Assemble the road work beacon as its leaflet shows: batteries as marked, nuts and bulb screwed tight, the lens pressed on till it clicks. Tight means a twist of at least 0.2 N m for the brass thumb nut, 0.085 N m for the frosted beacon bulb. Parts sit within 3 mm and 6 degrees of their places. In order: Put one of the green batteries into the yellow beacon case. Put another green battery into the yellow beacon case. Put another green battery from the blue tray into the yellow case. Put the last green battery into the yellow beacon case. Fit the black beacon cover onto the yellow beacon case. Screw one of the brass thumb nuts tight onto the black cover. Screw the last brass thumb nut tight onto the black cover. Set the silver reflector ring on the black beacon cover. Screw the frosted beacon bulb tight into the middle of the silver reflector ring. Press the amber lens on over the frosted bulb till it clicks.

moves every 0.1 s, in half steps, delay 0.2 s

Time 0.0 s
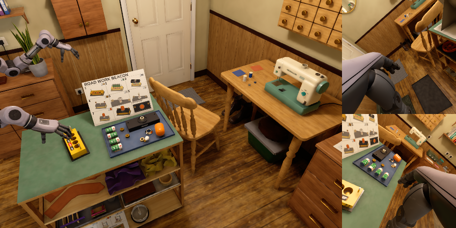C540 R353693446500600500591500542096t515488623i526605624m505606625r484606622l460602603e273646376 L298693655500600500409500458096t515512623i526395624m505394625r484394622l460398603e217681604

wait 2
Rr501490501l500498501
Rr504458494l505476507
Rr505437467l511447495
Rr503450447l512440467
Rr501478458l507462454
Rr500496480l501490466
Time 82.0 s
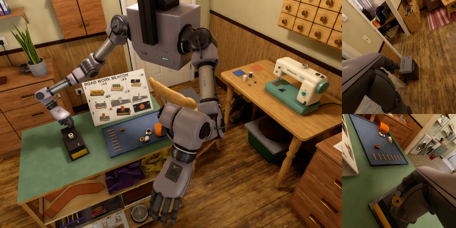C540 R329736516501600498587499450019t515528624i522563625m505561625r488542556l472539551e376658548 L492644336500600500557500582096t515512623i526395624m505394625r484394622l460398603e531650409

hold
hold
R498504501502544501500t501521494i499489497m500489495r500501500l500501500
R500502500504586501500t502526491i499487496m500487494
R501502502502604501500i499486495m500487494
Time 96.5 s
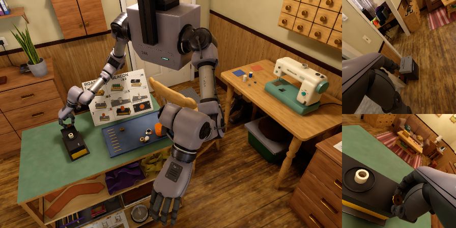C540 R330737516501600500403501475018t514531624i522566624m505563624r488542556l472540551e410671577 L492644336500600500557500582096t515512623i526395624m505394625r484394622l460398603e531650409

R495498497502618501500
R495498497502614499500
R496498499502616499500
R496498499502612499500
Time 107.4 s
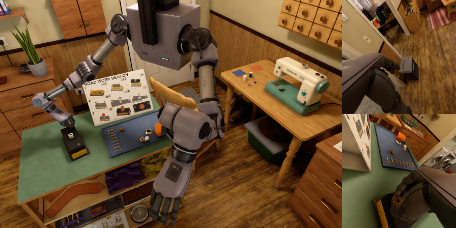C540 R329738516500600500596500473018t515530624i522564625m505563624r489540563l473538557e375657539 L492644336500600500557500582096t515512623i526395624m505394625r484394622l460398603e531650409

R500500500498608501500r500500497l500500498
R502500499498616501500t503526490m500488495r500501497l500500498
R502500499498616501500t503524491r500501497l500501498
R500500500498616501500i499487495m500489495l500501498
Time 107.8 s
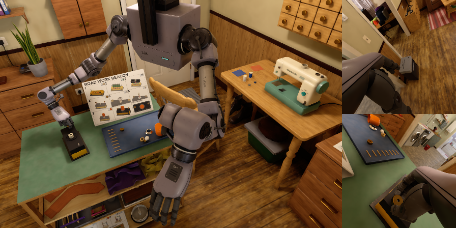C540 R329738516499600501565501424018t515531624i522564625m505563625r489540559l473538555e380658564 L492644336500600500557500582096t515512623i526395624m505394625r484394622l460398603e531650409

R500500500496606501500t503523492i499488496m500490496r500501498l500501498
R500500500496594501500l500501498
R499500498499588502500r500501499
R499500498499584502500
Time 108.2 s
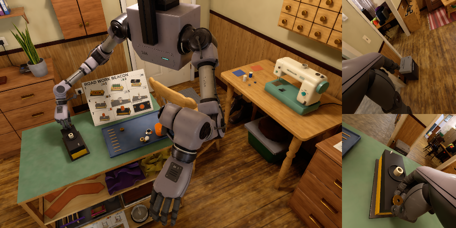C540 R329738516501600501493501400018t514530624i522564625m505563625r488541556l473539552e388654585 L492644336500600500557500582096t515512623i526395624m505394625r484394622l460398603e531650409

R499500498499582502500
R499500498499584502500
R499500498501592502500
R498500499501596502500
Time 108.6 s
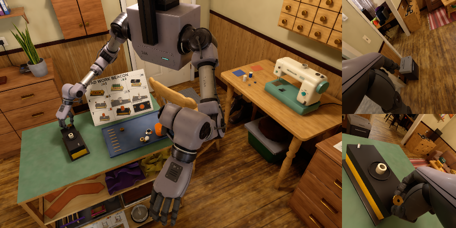C540 R329738516501600500437501422018t514530624i522564625m505563625r488542556l472539551e400661587 L492644336500600500557500582096t515512623i526395624m505394625r484394622l460398603e531650409

R498500499501604504500
R498500499501612504500
R498500499502614501500
R498500501502614501500
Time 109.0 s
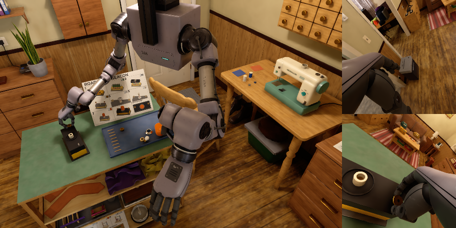C540 R329738516501600499402501482018t514530624i522564625m505563625r488542556l472539551e410672575 L492644336500600500557500582096t515512623i526395624m505394625r484394622l460398603e531650409

R498500501502616501500
R498500501502614499500
R498500501502612499500t505523492r500501500l500501499
R498500501504606499500
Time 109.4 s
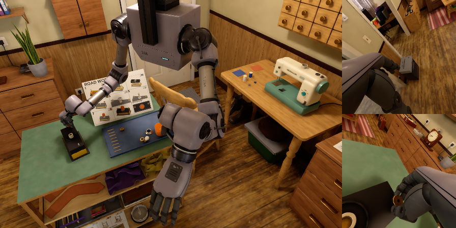C540 R329738516500600499420501559018t514530624i522564625m505563625r488542556l472539551e410679553 L492644336500600500557500582096t515512623i526395624m505394625r484394622l460398603e531650409

R500498500504570499500
R500498500502528499500
hold
hold
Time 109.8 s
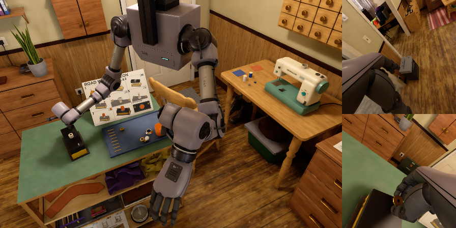C540 R329738516500600499467500594018t515530624i522564625m505563625r488543556l472540550e403677540 L492644336500600500557500582096t515512623i526395624m505394625r484394622l460398603e531650409

Rt503517494i499492497m500493497
R500500500502496499500t501506498i500497499m500498499
R500500500500490500500t500499500i500501500m500501500
R500500500500478500500
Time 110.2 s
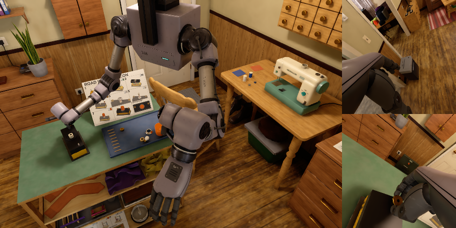C540 R329738516500600500467500595019t515529624i522564625m505563625r488543556l472540550e403677539 L492644336500600500557500582096t515512623i526395624m505394625r484394622l460398603e531650409

R498500501500444500500t500499500
R500500500500410500500i500501500m500501500
R501500502500392500500t500498500i500503500m500502500
R501500502500386500500t500493500i501507500m500507500r500499503l500499503
